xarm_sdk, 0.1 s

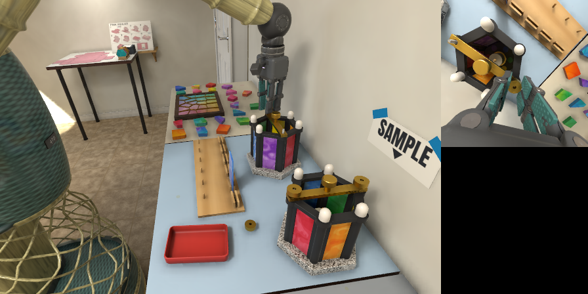R 865 7 176, 0 0 -100, -36 93 0, 22. Camera 650 -689 480, 7 84 -53, 99 -11 -5
arm.set_servo_cartesian([865.2, 6.8, 175.5, 180.0, -0.1, -159.1])
arm.set_gripper_position(165)

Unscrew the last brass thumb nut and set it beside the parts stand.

arm.set_servo_cartesian([866.2, 6.2, 175.3, 180.2, -0.5, -146.6])
arm.set_gripper_position(92)
